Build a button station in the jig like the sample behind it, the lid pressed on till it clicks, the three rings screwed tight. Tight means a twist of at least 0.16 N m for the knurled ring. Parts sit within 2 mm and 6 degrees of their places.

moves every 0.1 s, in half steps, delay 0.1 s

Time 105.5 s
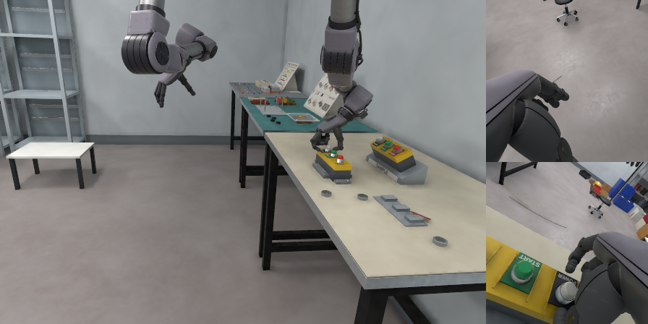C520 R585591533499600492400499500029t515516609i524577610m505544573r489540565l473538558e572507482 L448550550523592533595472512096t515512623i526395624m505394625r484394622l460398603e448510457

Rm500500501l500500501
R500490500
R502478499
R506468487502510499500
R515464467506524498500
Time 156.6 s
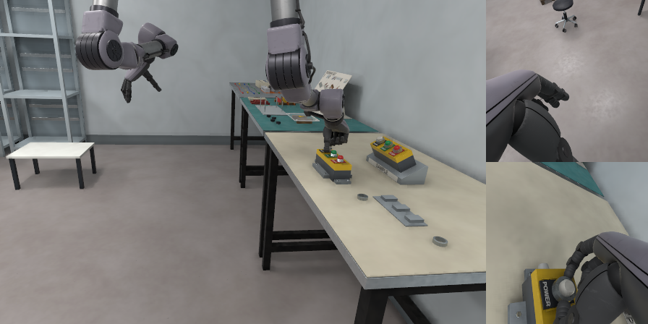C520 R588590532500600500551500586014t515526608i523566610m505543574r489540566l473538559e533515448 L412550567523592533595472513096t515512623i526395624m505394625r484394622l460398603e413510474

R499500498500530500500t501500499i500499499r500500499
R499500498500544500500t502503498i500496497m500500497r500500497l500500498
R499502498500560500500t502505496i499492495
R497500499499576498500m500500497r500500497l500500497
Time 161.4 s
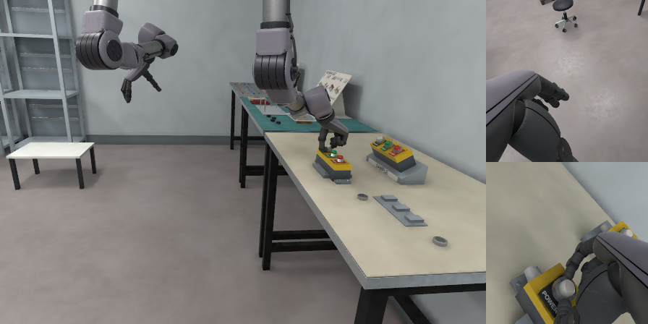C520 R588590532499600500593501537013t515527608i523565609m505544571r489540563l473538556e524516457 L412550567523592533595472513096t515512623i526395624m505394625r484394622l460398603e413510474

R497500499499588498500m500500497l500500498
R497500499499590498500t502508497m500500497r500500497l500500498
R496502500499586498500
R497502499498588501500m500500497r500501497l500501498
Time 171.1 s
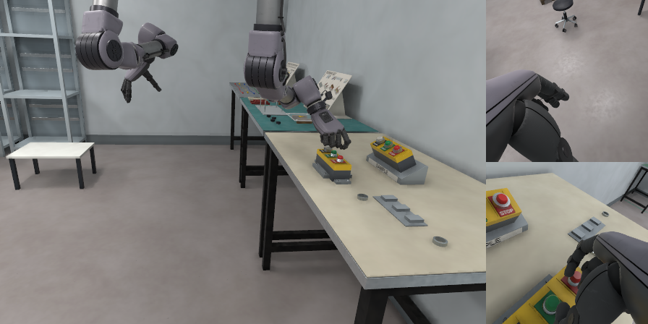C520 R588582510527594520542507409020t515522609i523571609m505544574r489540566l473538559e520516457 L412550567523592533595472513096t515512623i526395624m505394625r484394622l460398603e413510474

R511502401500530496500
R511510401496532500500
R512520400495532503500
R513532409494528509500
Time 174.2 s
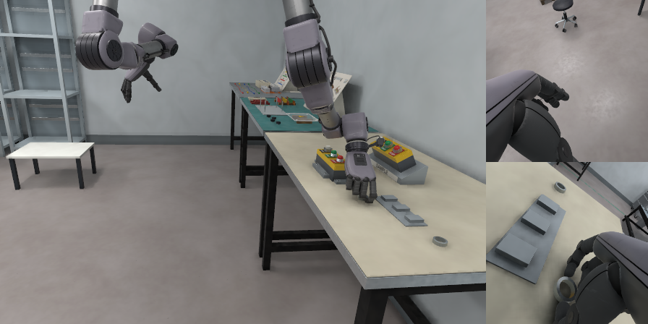C520 R597606466501600502499502400015t515526609i523568610m505544574r489540566l473538559e545512447 L412550567523592533595472513096t515512623i526395624m505394625r484394622l460398603e413510474

Rt501495499i500499499
Rt501498498i500498498m500500499r500500499l500500499
Rt501502497i500496496m500500497r500500497l500500497
Rt501505498i500496498
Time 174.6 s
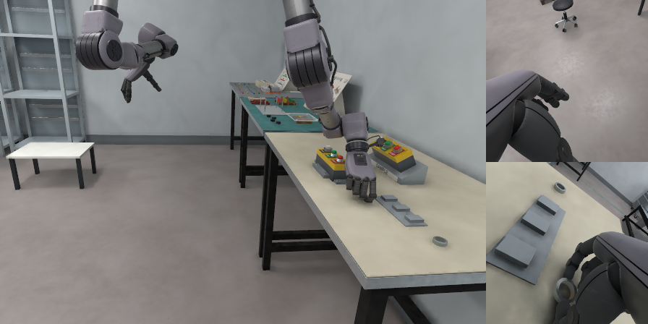C520 R597606466501600502499502400016t515524608i523565609m505544574r489540566l473538559e545512447 L412550567523592533595472513096t515512623i526395624m505394625r484394622l460398603e413510474

R500492500t500507498i499494498m500500497r500500497
R500480500500498500500m500500497r500500497l500500498
R500466504500492500500m500500497l500500498
R499454510500482500500t501506499i499493498m500500497r500500497l500500498
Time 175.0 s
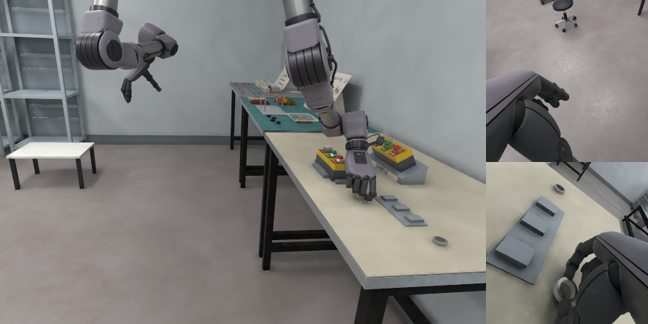C520 R597603466501600503500503400013t515526607i523565609m505544569r489540561l473538555e544512444 L412550567523592533595472513096t515512623i526395624m505394625r484394622l460398603e413510474

R498450523499464498500m500500497r500501497l500501498
R496452531497446499500
R494458535497434499500m500500497r500501497l500501498
R494462532499430498500
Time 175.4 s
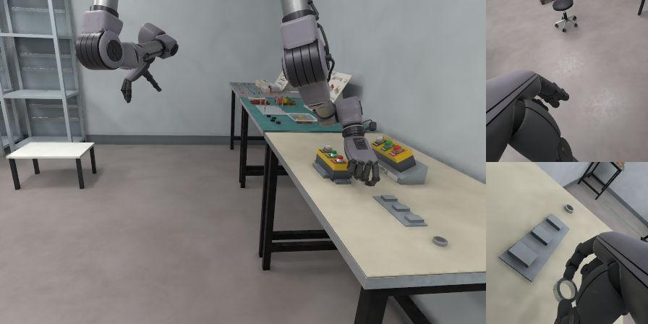C520 R597594470500600502524502403013t515526608i522564610m505544566r488541558l473539553e540511439 L412550567523592533595472513096t515512623i526395624m505394625r484394622l460398603e413510474

R494466532499428498500
R494470532500432500500m500501498r500501499l500501499
R495472534502430499500
R495478534501430497500
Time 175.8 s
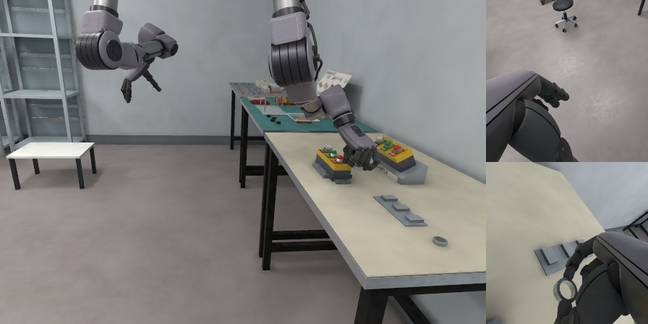C520 R595585478500600501573501432013t514526608i522564610m505544563r488542556l472540552e531510430 L412550567523592533595472513096t515512623i526395624m505394625r484394622l460398603e413510474

R494482535499430498500
R495484536500430500500
R496488538502430499500
R496492538502430499500
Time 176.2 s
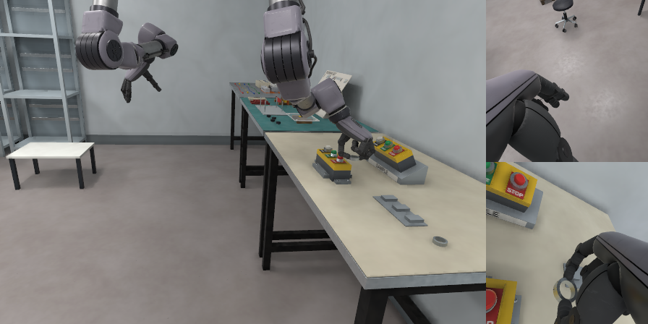C520 R594581486500600500598500478013t514526608i522564610m505545563r488543556l472540551e528507424 L412550567523592533595472513096t515512623i526395624m505394625r484394622l460398603e413510474

R494496539502432499500
R494500539502430499500
R495502541500430500500
R495502544501430502500
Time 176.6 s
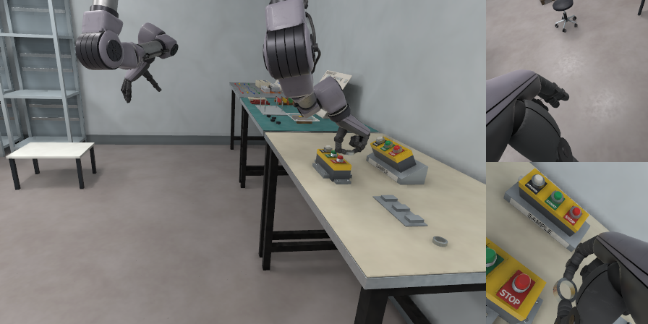C520 R593581493501600500597499523013t514526608i522564610m505545563r488543556l472540551e530505421 L412550567523592533595472513096t515512623i526395624m505394625r484394622l460398603e413510474

R494502546501432502500
R495504548501430502500
R494508554501432502500
R495510555500436500500
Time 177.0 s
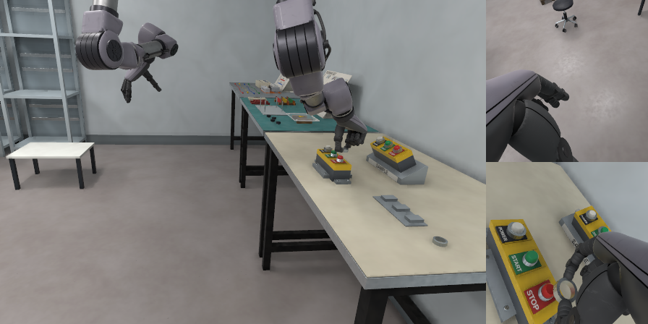C520 R591582504500600500568500573013t514526608i522564610m505545563r488543556l472540551e537505422 L412550567523592533595472513096t515512623i526395624m505394625r484394622l460398603e413510474

R492510555501450502500
R494512554501464502500
R495510541501482502500
R494506532
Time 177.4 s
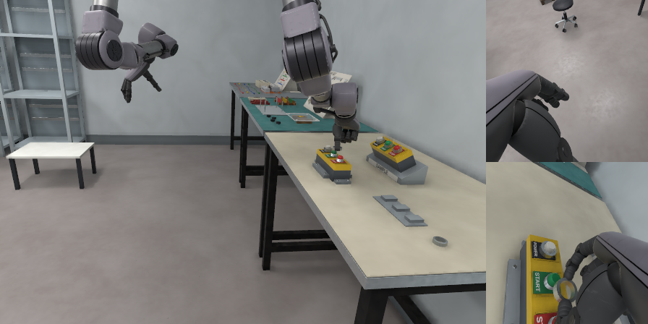C520 R590584514500600500543500591013t514526608i522564610m505545563r488543556l472540551e540507428 L412550567523592533595472513096t515512623i526395624m505394625r484394622l460398603e413510474

R496504517
R499502506500500500500
hold
hold
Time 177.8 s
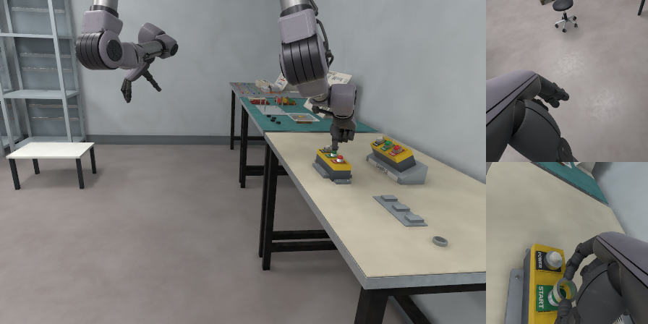C520 R589585519500600500540500592013t514526608i522564610m505545563r488543556l472540551e539509432 L412550567523592533595472513096t515512623i526395624m505394625r484394622l460398603e413510474

hold
R502504499
R502510499
R501512502
R501512502
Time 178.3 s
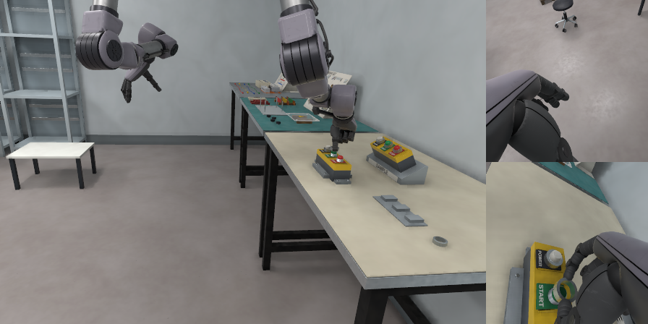C520 R589586519500600500540500592013t514526608i522564610m505545563r488543556l472540551e539509432 L412550567523592533595472513096t515512623i526395624m505394625r484394622l460398603e413510474

R500510500
R500510500
R500512500
R500512500
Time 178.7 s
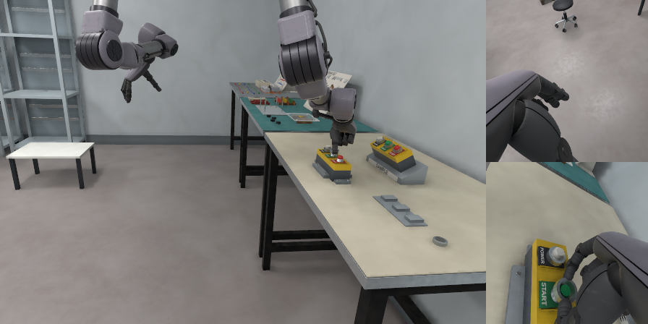C520 R589588519500600500540500592013t514526608i522564610m505545563r488543556l472540551e539510434 L412550567523592533595472513096t515512623i526395624m505394625r484394622l460398603e413510474

R500512500
R500510500
R500498500t502505499i499493497
hold
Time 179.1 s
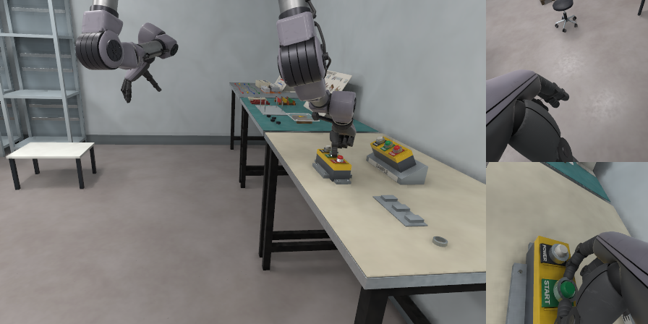C520 R589590519500600500540500592013t515526608i522564609m505545563r488543556l472540551e538510435 L412550567523592533595472513096t515512623i526395624m505394625r484394622l460398603e413510474

R500500500
hold
hold
hold
R499500498500518500500
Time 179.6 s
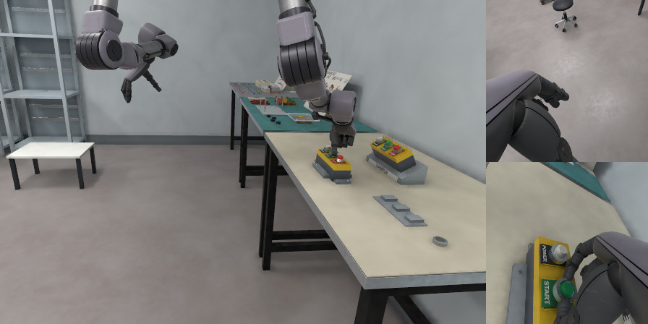C520 R589590519500600500540500592014t515526608i522564609m505545563r488543556l472540551e538510435 L412550567523592533595472513096t515512623i526395624m505394625r484394622l460398603e413510474

R500500496500538500500
R498502497500558500500
R498502497500572500500
R497502495500580500500
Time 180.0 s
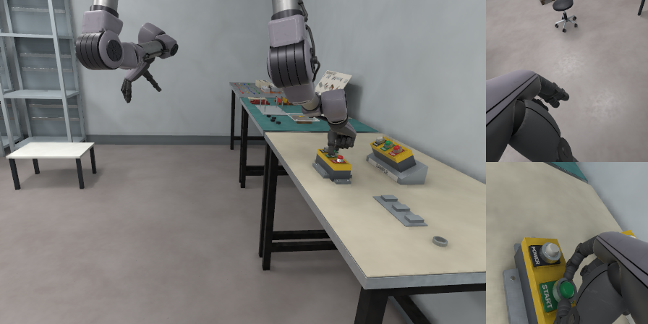C520 R589590518499600500567500574014t515526609i522564609m505545563r488543556l472540551e533512436 L412550567523592533595472513096t515512623i526395624m505394625r484394622l460398603e413510474

R498502497499580498500
R496502498497582499500
R496502498497584499500
R496502498499582498500
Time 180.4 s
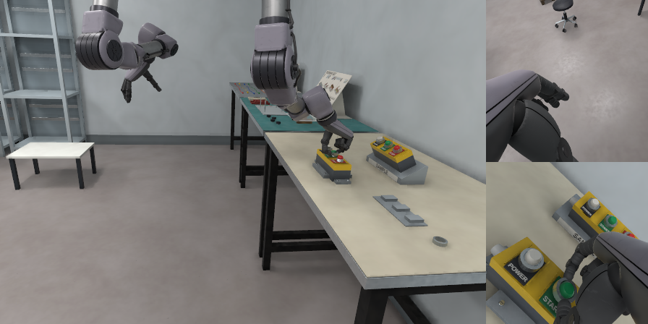C520 R589590518499600500597501523014t515526609i522564609m505545563r488543556l472540551e524515445 L412550567523592533595472513096t515512623i526395624m505394625r484394622l460398603e413510474

R494502499499580498500
R494502499498582501500
R494502499498582501500
R496502500498582501500
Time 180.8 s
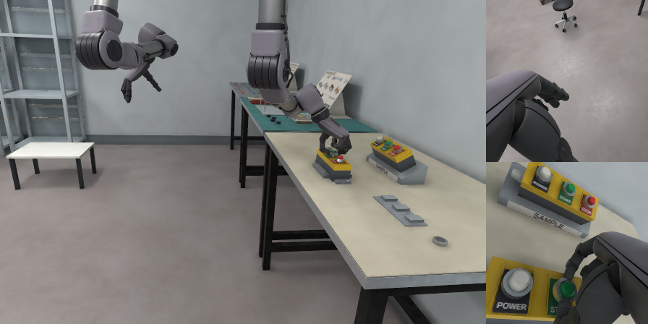C520 R588590518500600501593500464014t515526609i522564609m505545563r488543556l472540551e522517458 L412550567523592533595472513096t515512623i526395624m505394625r484394622l460398603e413510474

R494502502498582501500
R494502502498582501500
R496502500498576501500
R497502502498550501500
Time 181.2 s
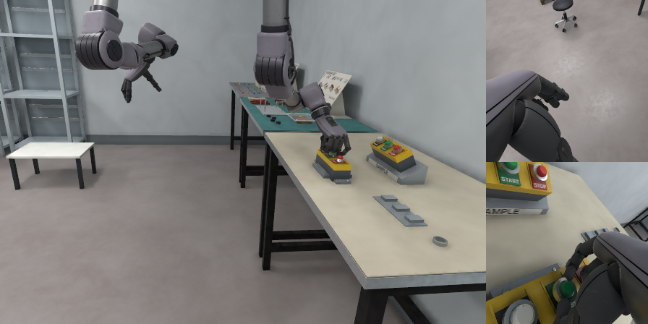C520 R588590518501600501551500414014t515526608i522564609m505545563r488543556l472540551e529515476 L412550567523592533595472513096t515512623i526395624m505394625r484394622l460398603e413510474

hold
hold
R497500499499500503500
hold
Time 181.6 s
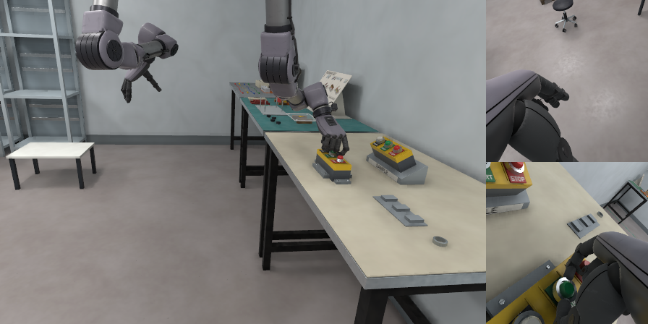C520 R587590518500600500544500410014t515526608i522564609m505545563r488543556l472540551e530515478 L412550567523592533595472513096t515512623i526395624m505394625r484394622l460398603e413510474

hold
R500502500500492500500t501504499i500495498
R500502500500478500500t500501499i500498499
R502502499500440500500t500499500i500501500
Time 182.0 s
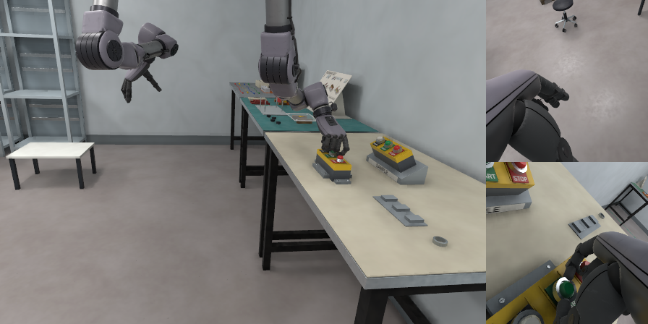C520 R587590518500600500551500414014t516526608i522565610m505545563r488543556l472540551e529515477 L412550567523592533595472513096t515512623i526395624m505394625r484394622l460398603e413510474

R503502498500404500500
R502502496500386500500t500499500
R503500498502380499500t500498500i500501500
R504500500502382499500t500496500i500503500
